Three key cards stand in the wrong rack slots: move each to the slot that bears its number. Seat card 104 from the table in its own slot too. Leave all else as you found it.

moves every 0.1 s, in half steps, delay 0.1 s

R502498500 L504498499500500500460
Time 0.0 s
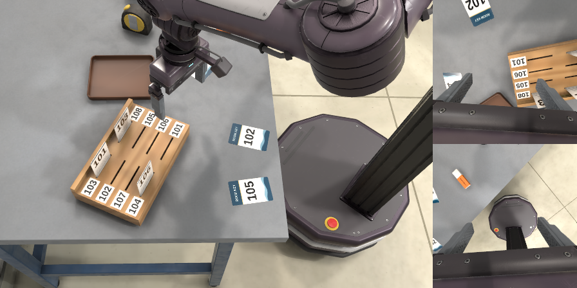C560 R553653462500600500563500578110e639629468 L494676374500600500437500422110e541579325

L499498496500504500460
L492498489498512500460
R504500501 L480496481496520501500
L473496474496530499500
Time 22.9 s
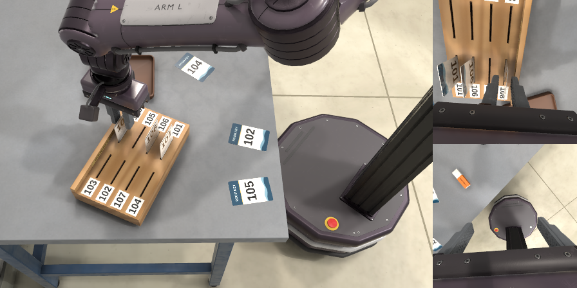C560 R553653462500600500563500578110e639629469 L465684364500600500408500538020e530586341

hold
hold
hold
hold
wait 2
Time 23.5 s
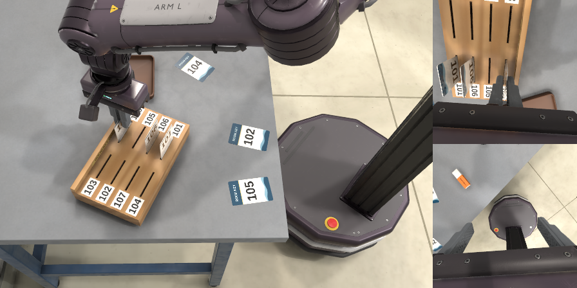C560 R553653462500600500563500578110e639629469 L465684364500600500408500538000e530587341

hold
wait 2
L504484499
L504466501
L504450501
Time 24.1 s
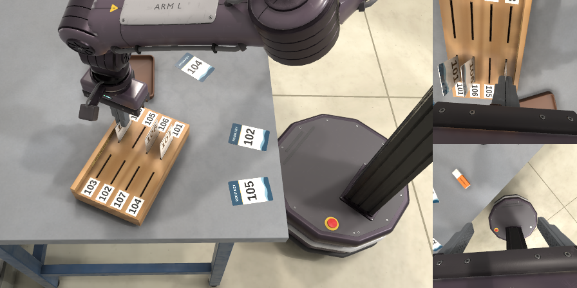C560 R553653462500600500563500578110e639629468 L465683364500600500408500538000e530586340

L504442499
L502456489
L502476475
L497490450
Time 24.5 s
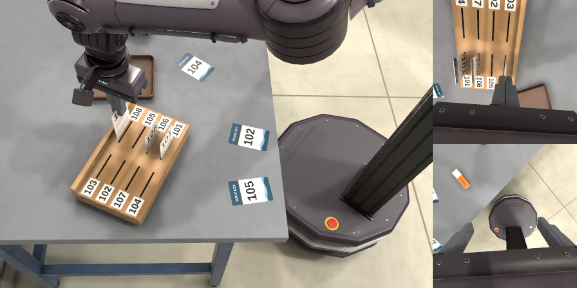C560 R554653462500600500563500578110e639629468 L465673363500600499408500538000e530581337

L491498428
L484502430
L475502441
L475504462
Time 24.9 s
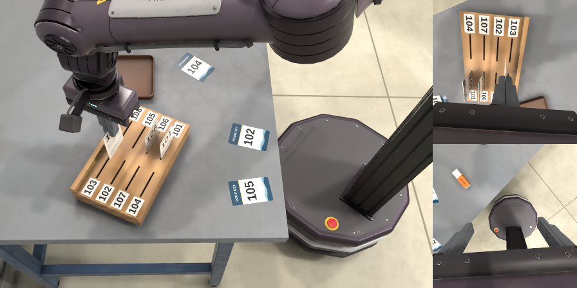C560 R553653461500600500563500578110e639629468 L462673349500600500408500538000e530578335

L478504479
L488500492
hold
L506498499
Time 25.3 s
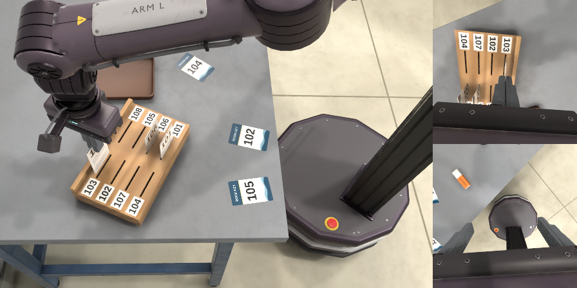C560 R553653462500600500563500578110e639629468 L457674344500600500408500538000e527581342

hold
hold
L506502501
L506506501
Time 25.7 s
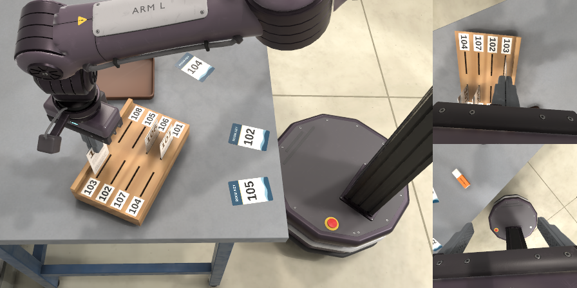C560 R554653462500600500563500578110e639629469 L457674343500600500408500538000e527581342

L506508501
L506508501
L506506501
L506506501
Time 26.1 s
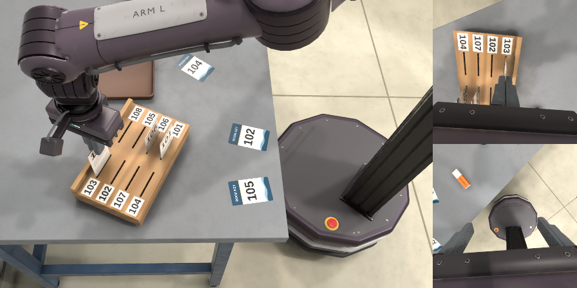C560 R553653462500600500563500578110e639629469 L457676343500600500408500538000e527582342

L504508501
L504510501
L504508501
L506508501
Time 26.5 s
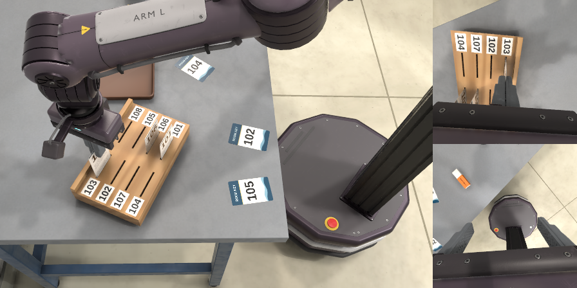C560 R553653462500600500563500578110e639629468 L457679343500600500408500538000e526583344

L506508501
L506508499
L504508499
L504508501
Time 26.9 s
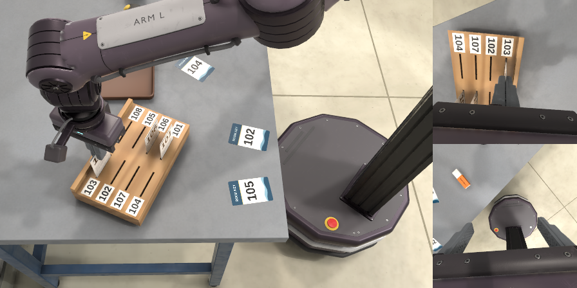C560 R553653462500600500563500578110e639629468 L457681343500600500408500538000e526584345

L506508501
L506506501
L506506501
L506506501
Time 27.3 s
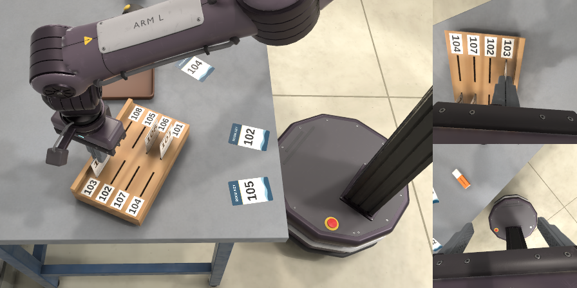C560 R553653462500600500563500578110e639629469 L457684343500600500408500538000e525585347

L506504501
hold
hold
hold
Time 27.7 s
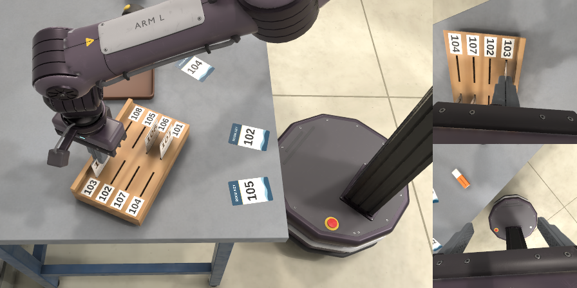C560 R554653462500600500563500578110e639629469 L457684343500600500408500538000e525585348

L504500501
L504498501500500500520
hold
L506498501
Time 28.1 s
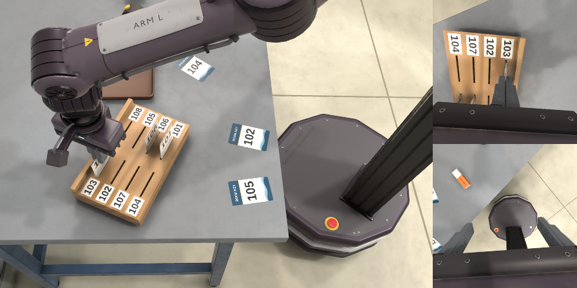C560 R553653462500600500563500578110e639629468 L457684343500600500408500538000e525585349

hold
hold
hold
hold
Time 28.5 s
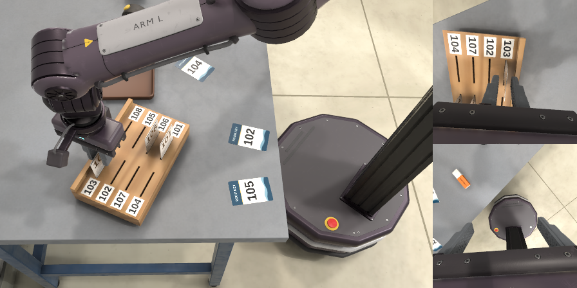C560 R553653462500600500563500578110e639629469 L457685343500600500408500538020e525585348

hold
hold
hold
L509494503
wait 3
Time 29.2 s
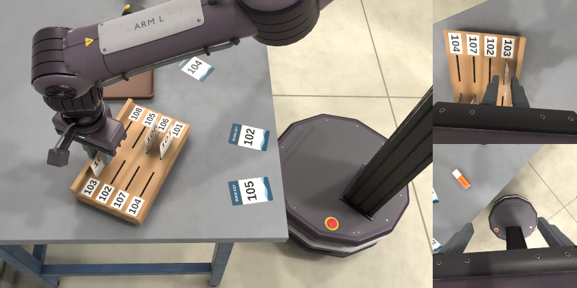C560 R553653462500600500563500578110e639629469 L457684343500600500408500538020e525585347

L506482501
L506462501
L508442499
L509434503500502500524
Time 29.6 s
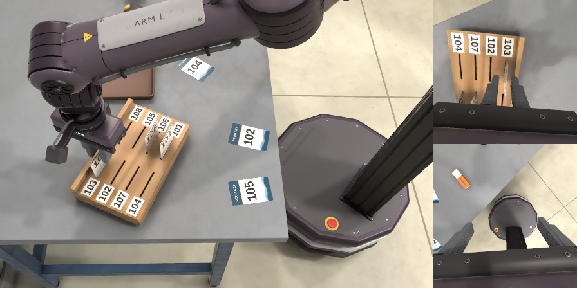C560 R553653462500600500563500578110e639629469 L457681343500600500408500538020e526584344

L515448514
L521472529
L534488553500504500500
L544496576502506500500
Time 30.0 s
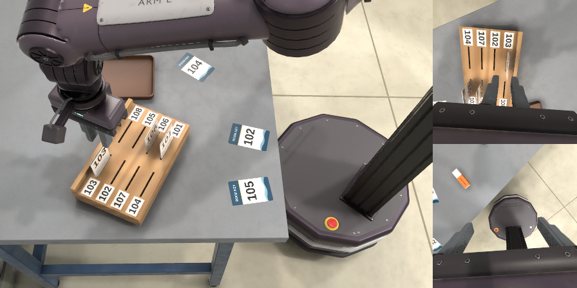C560 R554653462500600500563500578110e639629468 L459670346500600499408500539024e529578337

L552498588502508500500
L555496594500508500500
L557496594500508500500
L555500596500508500500
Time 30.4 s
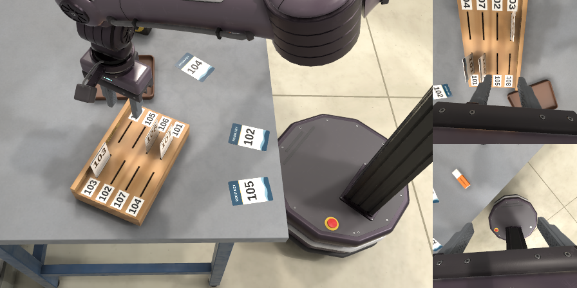C560 R553653462500600500563500578110e639629468 L470670365500600500410500544044e532577333

L555506594500508500500
L553512592502508500500e490524524
L550524587502506500500e485524531
L549538585500506500500e489538539
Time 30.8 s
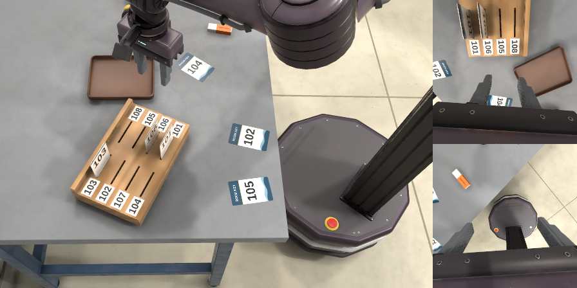C560 R553653462500600500563500578110e639629469 L482672386500600500413500550044e531581336

L549548583500508500500
L547552581500508500500
L546552579500506500500
L543548574502506500500
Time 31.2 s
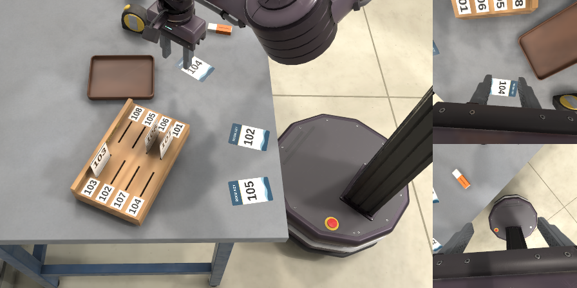C560 R553653462500600500563500578110e639629469 L492682405500600500416500554044e530591345

L534536553
L520522531500502502500
L511508514
hold
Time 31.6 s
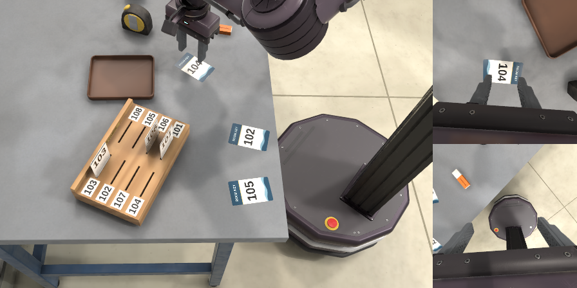C560 R553653462500600500563500578110e639629469 L499691417500600500418500557044e530599353

hold
hold
L502498502
hold
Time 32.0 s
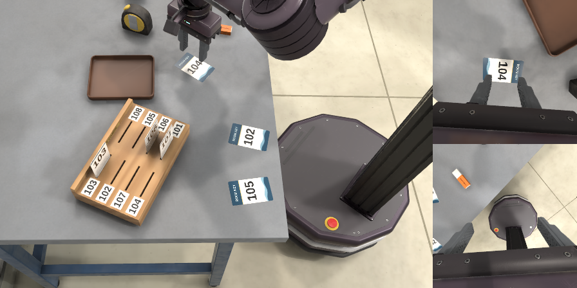C560 R553653462500600500563500578110e639629469 L500691417500600500418500557044e531599353

L502508502
L502524502
L502538502
L502544502
